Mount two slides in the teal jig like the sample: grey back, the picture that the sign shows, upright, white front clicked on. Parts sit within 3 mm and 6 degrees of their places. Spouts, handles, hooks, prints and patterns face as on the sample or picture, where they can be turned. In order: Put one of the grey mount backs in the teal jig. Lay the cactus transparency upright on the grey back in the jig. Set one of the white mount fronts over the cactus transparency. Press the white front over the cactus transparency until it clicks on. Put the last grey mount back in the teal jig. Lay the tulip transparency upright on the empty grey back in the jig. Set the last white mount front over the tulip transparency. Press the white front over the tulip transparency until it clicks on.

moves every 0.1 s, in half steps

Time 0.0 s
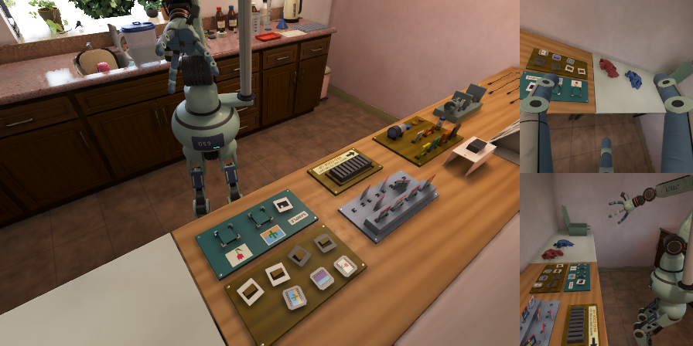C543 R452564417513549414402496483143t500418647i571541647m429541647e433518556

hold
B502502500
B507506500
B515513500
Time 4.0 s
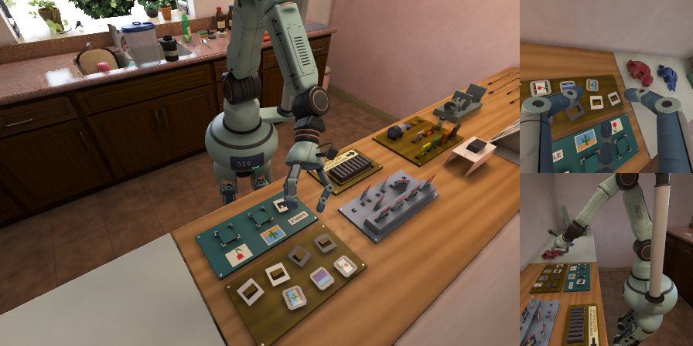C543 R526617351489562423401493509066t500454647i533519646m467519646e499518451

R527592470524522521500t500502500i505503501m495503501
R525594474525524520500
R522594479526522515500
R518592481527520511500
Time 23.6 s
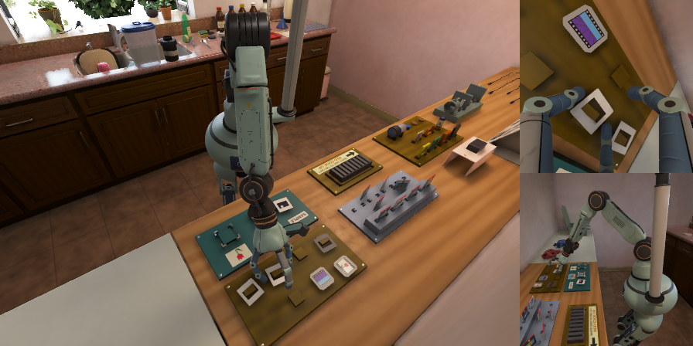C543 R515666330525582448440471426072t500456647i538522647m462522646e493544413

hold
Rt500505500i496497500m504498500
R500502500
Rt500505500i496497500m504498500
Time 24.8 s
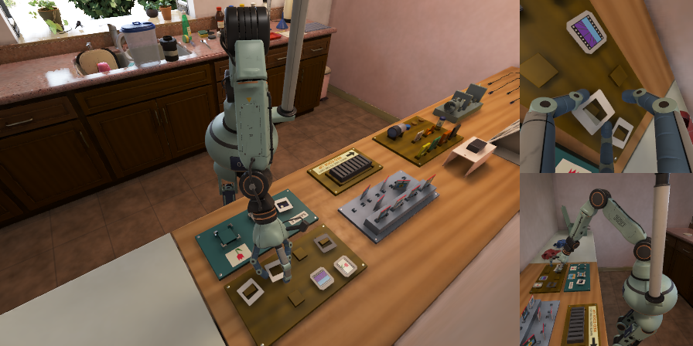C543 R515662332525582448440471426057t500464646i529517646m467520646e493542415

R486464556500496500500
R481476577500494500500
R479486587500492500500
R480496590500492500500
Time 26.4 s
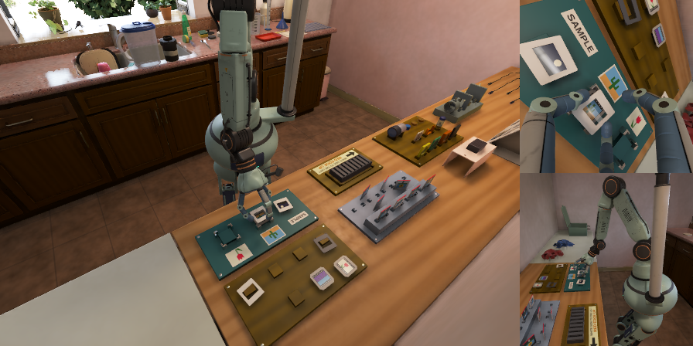C543 R504662378532582452451471418057t500464646i529517646m467520646e486527432

hold
R502506501500498500500
R502510504501496503500
R502514501t500501500m503499500
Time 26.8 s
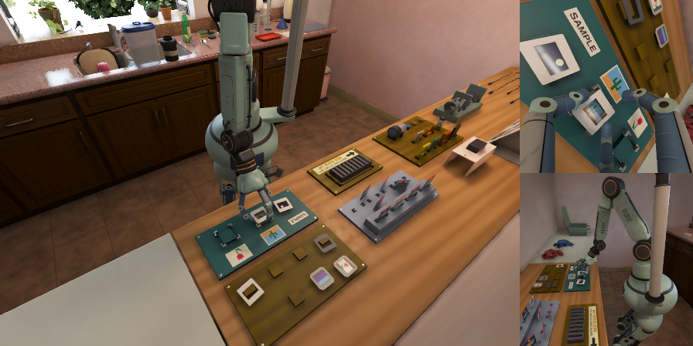C543 R504663378532582453452471417057t500464646i529517646m467520646e486527431

R502516501
R500514500
R500508500
Rm502497499
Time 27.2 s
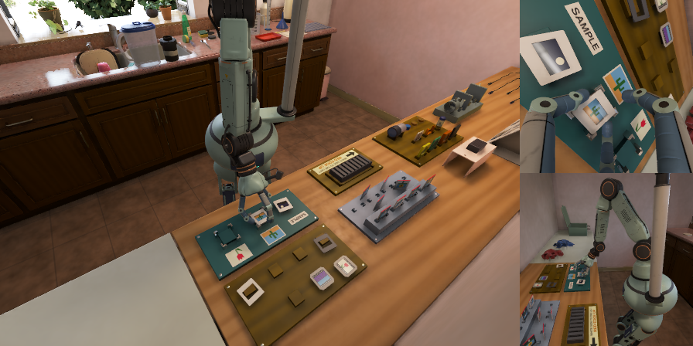C543 R505665378532582453452471417057t500464646i529517646m468521646e486529428

hold
hold
Rt500502500m501497500
Rt500501500m501499500
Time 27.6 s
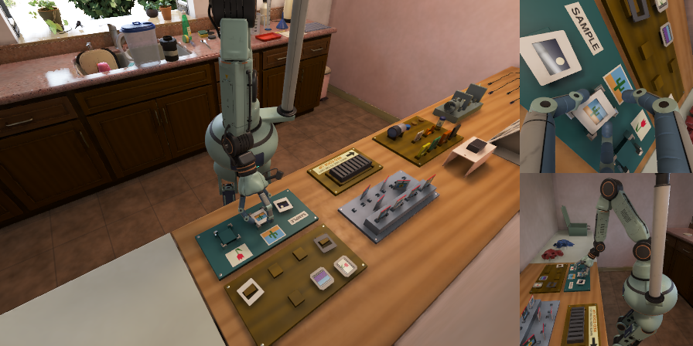C543 R505665378532582453452471417057t500464647i529517646m468520646e486529428

Rt500499500m500501500
Rt500497500i502501500m498501500
Rt500495500i504503500m496502500
Rt500494500i507504500m494502500
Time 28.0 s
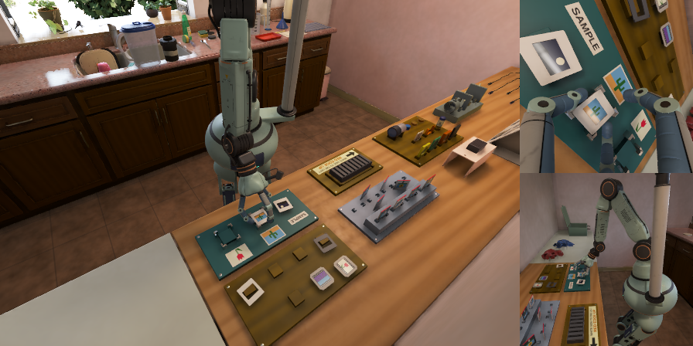C543 R505665378532582453452471417061t500461647i531518646m466522646e486529428

Rm496501500
Ri504502501m498500500
Ri503501501
hold
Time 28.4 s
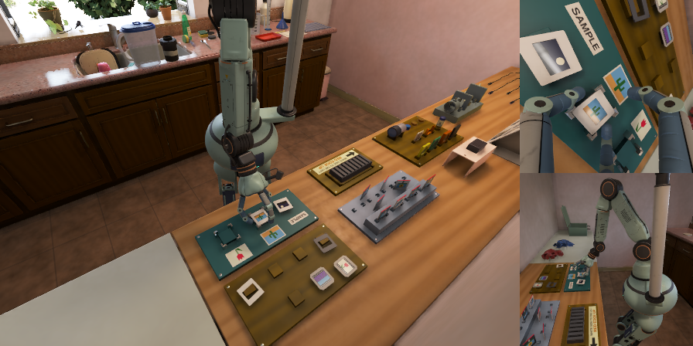C543 R505665378532582453452471417071t500457647i537521647m462522646e486529428

hold
R499484497t500508500i492496500m507495500
R498468496501500498500t500512500i489494500m510494500
R498470499504498498500t500512500i489494500m510494500
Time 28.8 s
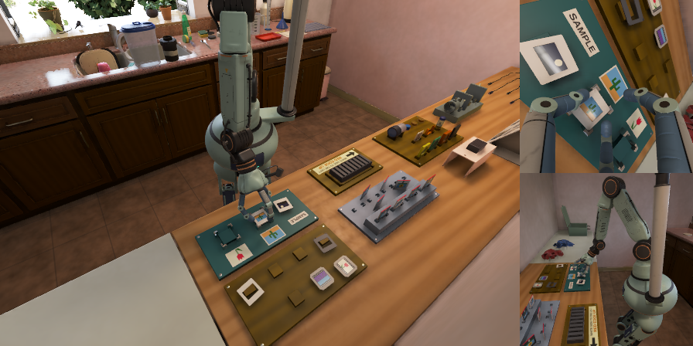C543 R504662378532582453452471417058t500464647i532518647m467519647e486527431

R498482499506500499500t500503499i496498499m504498499
R498494499509500501500t500512496i485492494m514492495
R499500502511500502500t500503499i496498499m503498499
R498504503511500502500t500510498i488493496m511493497
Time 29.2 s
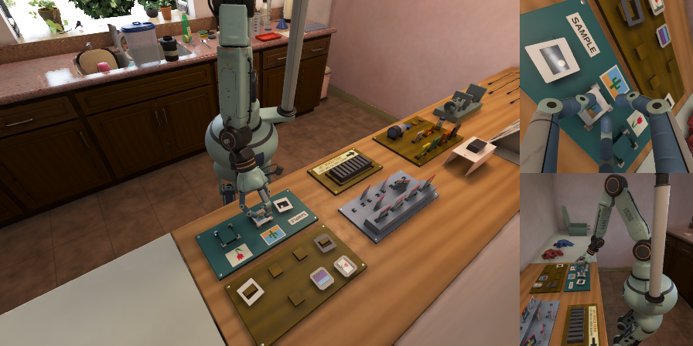C543 R504660378532586459453477415034t500474645i520512644m478513644e486525434

R497508501511500502500t500496502i504502502m496502502
R497512501509500501500t500503500i496497499m505497499
R499516502t500495502i507504503m495503503
R500516500502500501500
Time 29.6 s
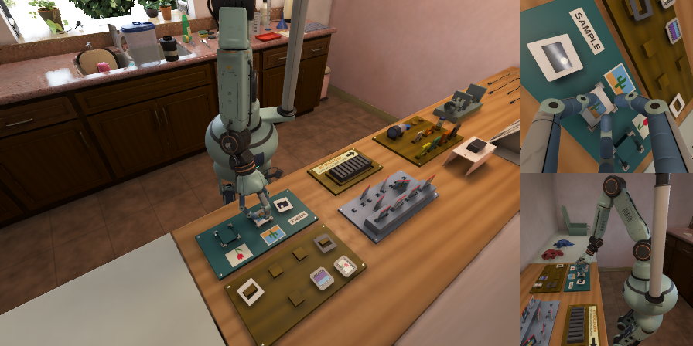C543 R504662379531588464453481414031t500475645i519511645m480511645e486526432

R500518500
R500518500
R500520500m497501501
R500524500m495500501
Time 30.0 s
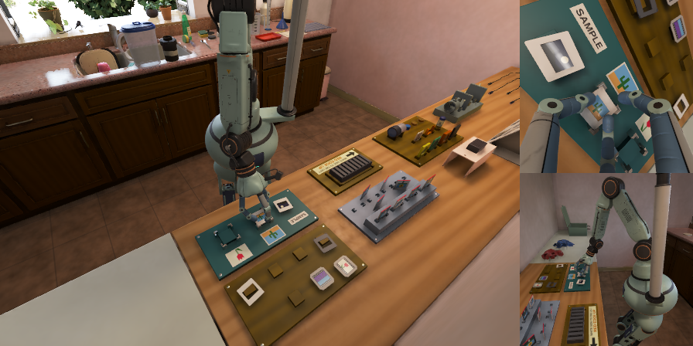C543 R504665379531588464453481414037t500474645i524514646m481515645e486528430

R499524497m493500502
R498522496t500496502m492499503
Ri499499500m493498503
Rt500499501i495497498m499495501
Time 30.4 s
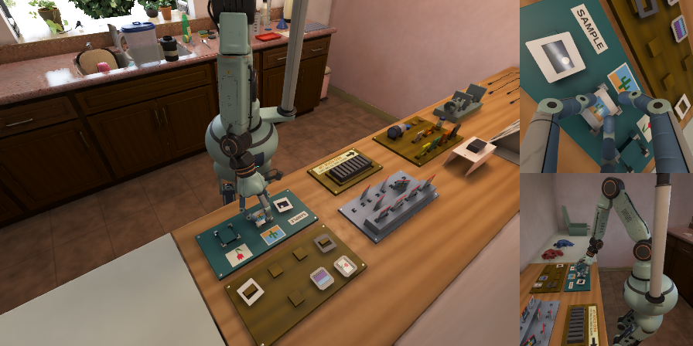C543 R504665379531588464452482414036t500475644i524514646m480517644e486528430

Rt500501501i492496497m501494500
R499516494m501496500
R502496494t500492503i502501500m494500502
R506476492t500483504i513507502m485505503
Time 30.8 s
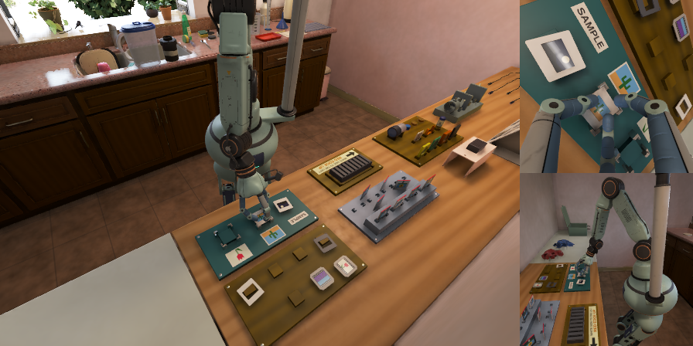C543 R504665379531588465453482414027t500478643i518511644m483513643e486528430

R531456483497500501500t500479503i519511502m480508503
R560450473496502499500t500485502i516509502m484507502
R581460466492504497500
R594472462489506498500t500497500
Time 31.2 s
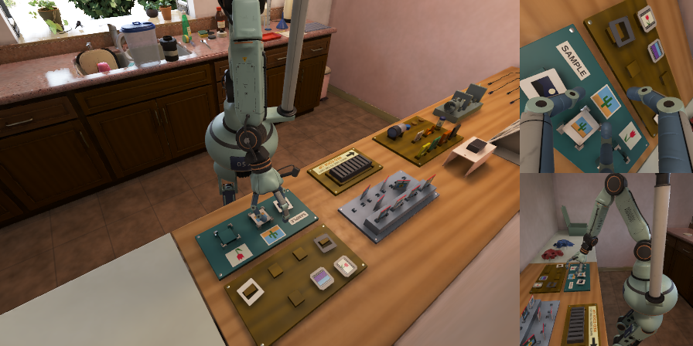C543 R518656373531586460451479416070t500457647i537521647m463521647e491524436

R597482460489506498500
R595490460489506498500
R587496465491506496500
R580498468491506496500
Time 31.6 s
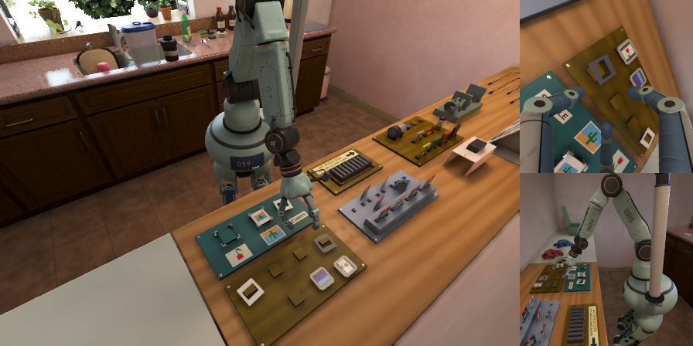C543 R538654365530583453446474420071t500456647i538522647m463522647e500526435

R572502469491506496500
R567506473492506497500
R557510476493506500500
R547512481493504500500
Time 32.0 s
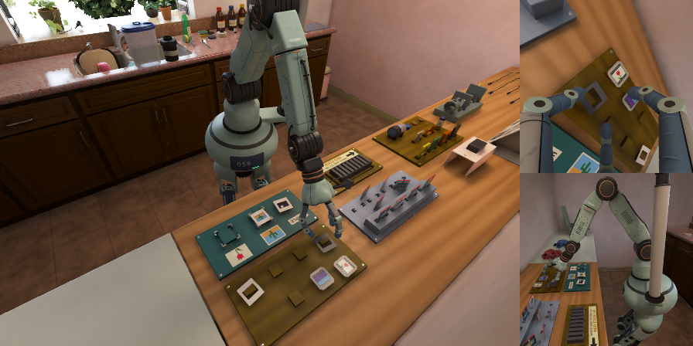C543 R551655359529580447443470424071t500456647i538522647m463522647e508531432

R532510488
R516506494497502498500
R507502497
hold
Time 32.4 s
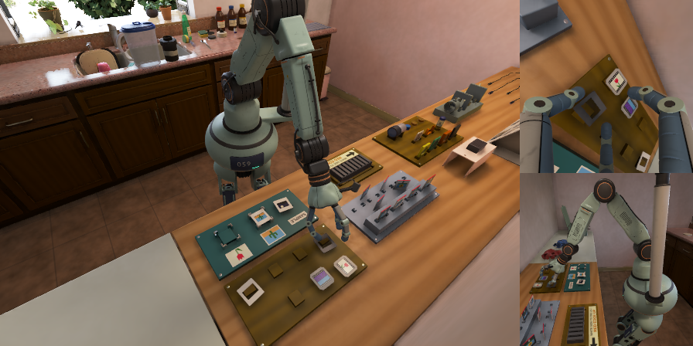C543 R555656357529579445442469425071t500456647i538522647m463522647e511533430

hold
hold
hold
R496512495
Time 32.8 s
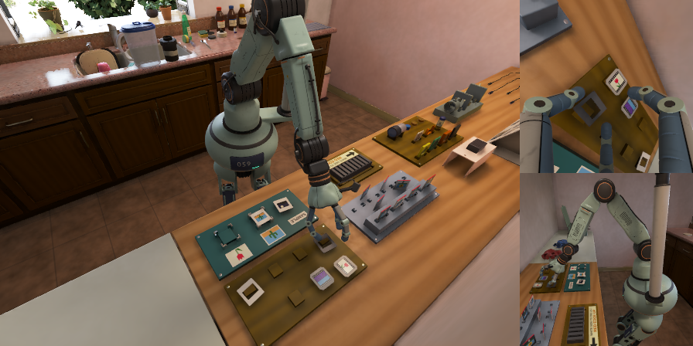C543 R555656357529579445442469425071t500456647i538522647m463522647e511533430

R492524490
R492530487500498500500
R493530488
R495528494
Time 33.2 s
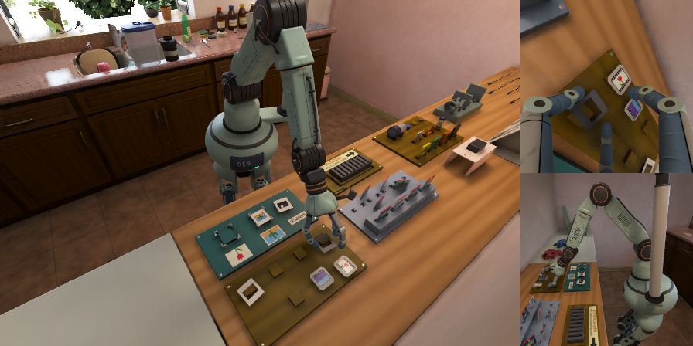C543 R553663355529579446443469424071t500456647i538522647m463522647e512537425

R497524498
R500516500
R500510500
hold
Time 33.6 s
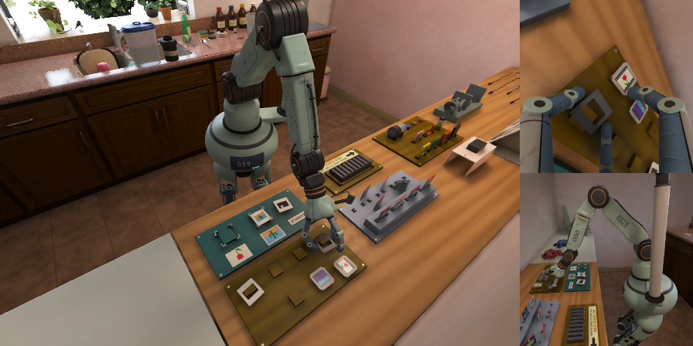C543 R553666355529579446443469424071t500456647i538522647m463522647e513540423

hold
hold
Rt500505500i495497500m504497500
R500502500
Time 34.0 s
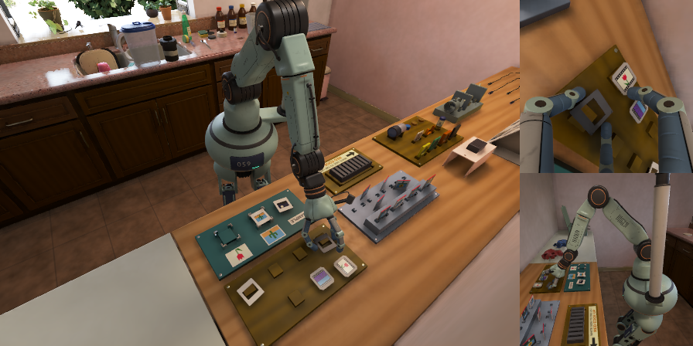C543 R553666355529579446443469424067t500459647i536521647m464520647e513540423

Rt500505500m505497500
Rt500505500i495497500m505498500
Rt500502499i497498499m503499499
Rm502498499
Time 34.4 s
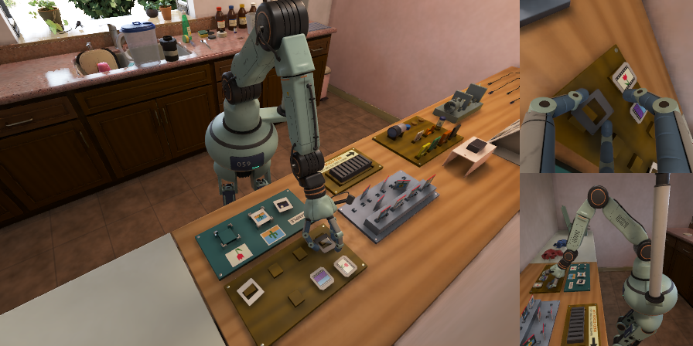C543 R553666355529579446443469424058t500462646i531518646m468519647e513540423

Rt500503499i498499499m503497499
Rt500503500m502497500
hold
hold
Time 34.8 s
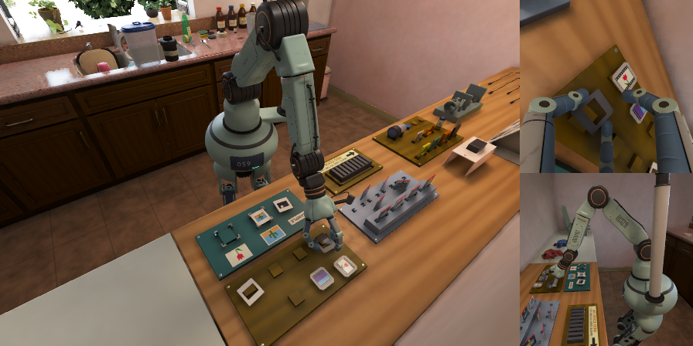C543 R553666355529579446443469424057t500463646i530517646m468519647e513540423

hold
R499488502
R494476501
R473470504
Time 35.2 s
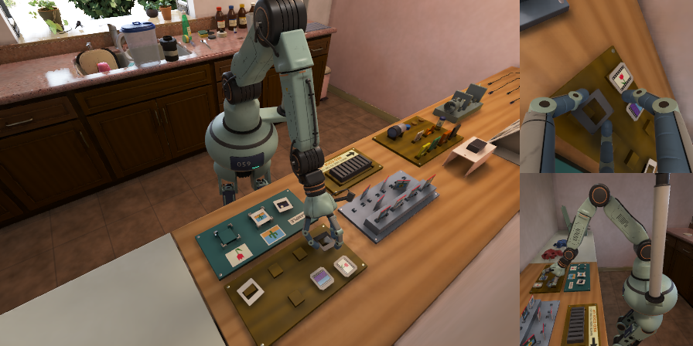C543 R552663355529579446443469424057t500463647i529517646m468519647e512538424

R448468506
R419472505500498500500
R401480507
R391488508503498499500
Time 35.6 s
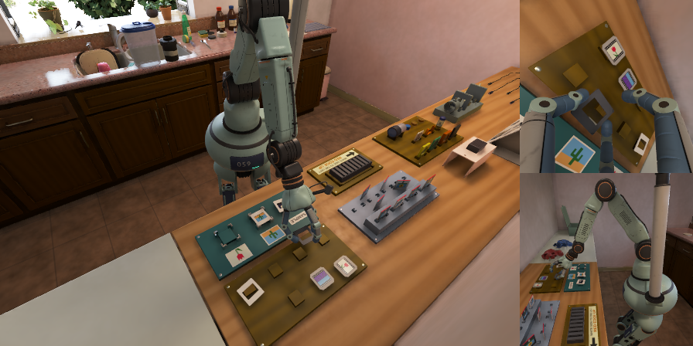C543 R534657356530578446443469424057t500463647i529517646m468519647e502532428

R388494508503496499500
R391498508502496501500
R395500508501496503500
R395504508502496501500
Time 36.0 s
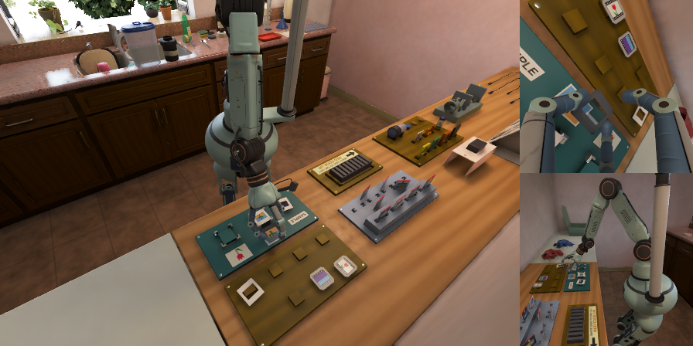C543 R510657358531579448446470422057t500463647i529517646m468519647e490529429

R392508509500496500500
R391512508500496500500
R396514507
R413514506502498501500
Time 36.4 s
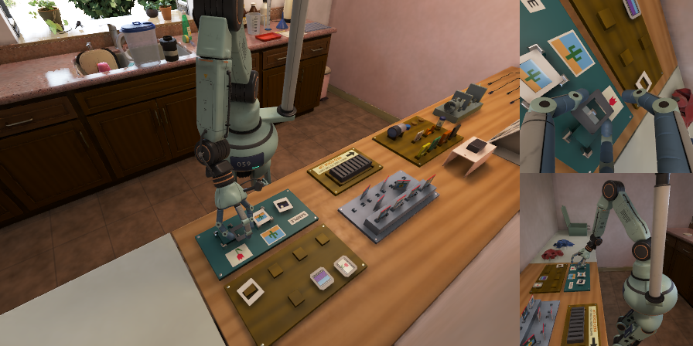C543 R487659360533579449448470420057t500463647i529517646m468519647e477531427

R439512504
R462512503499498502500
R480508501
hold
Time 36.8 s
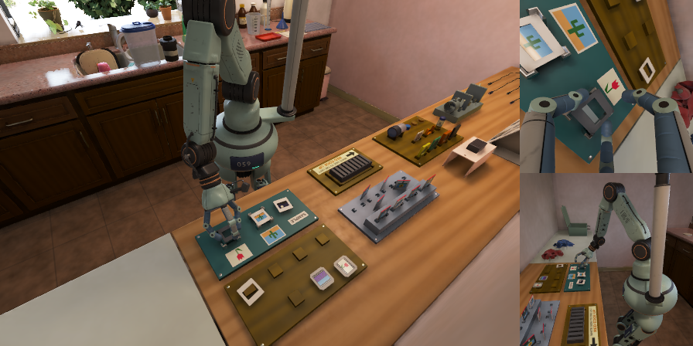C543 R480661361533579449449470420057t500463647i529517646m468519647e472532425

R498500499
hold
hold
hold
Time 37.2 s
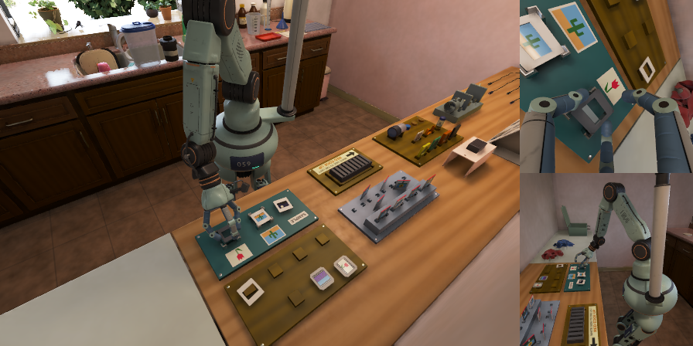C543 R480661360533579449449470420057t500463647i529517646m468519647e472532425

R494506501
R492512502
R493516500
R497516501
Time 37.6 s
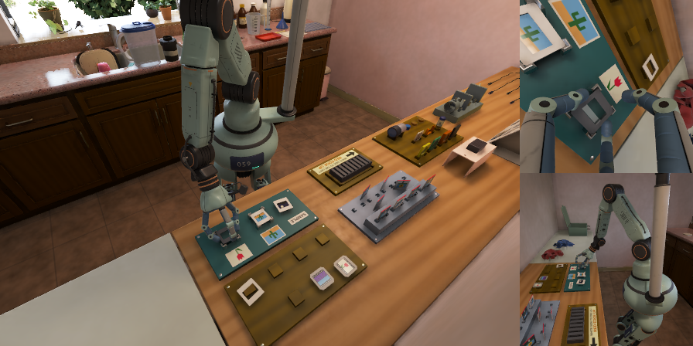C543 R478664361533579449449470420057t500463647i529517646m468519647e470534424

R500514500
R500510500
hold
hold
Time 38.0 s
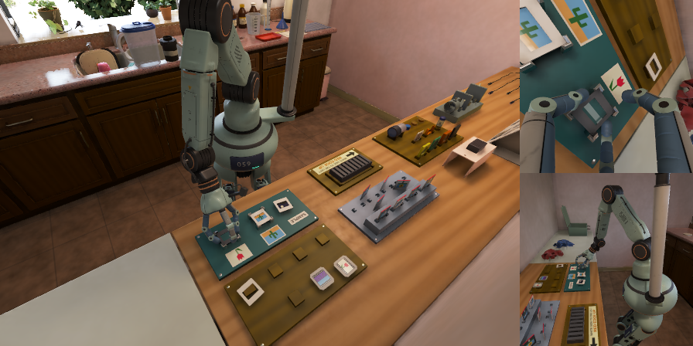C543 R478666361533579449449470420057t500463647i529517646m468519647e470536422

hold
Rt500501500m501498500
Rt500499500m501500500
Rt500498500i502501500m498501500
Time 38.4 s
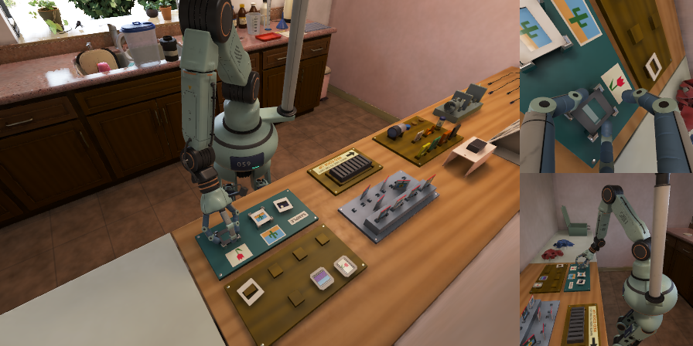C543 R478666361533579449449470420058t500462647i529517646m468520647e470535422

Rt500496500i504502500m496502500
Rt500494500i507504501m494503500
Rt500496500
Ri505503501m497501500
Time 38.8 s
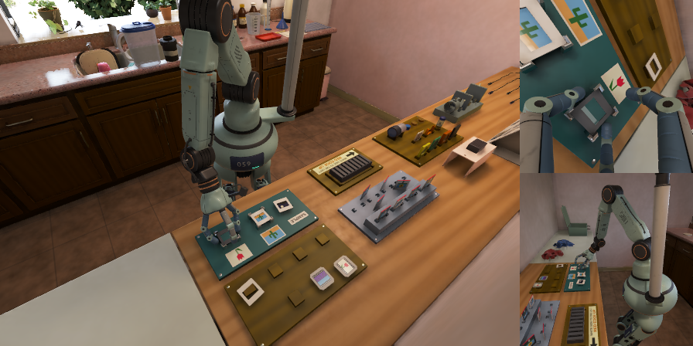C543 R478666361533579449449470420070t500456647i536521647m463522647e470535422

hold
hold
hold
R502490501t500498500i501501500m499501500
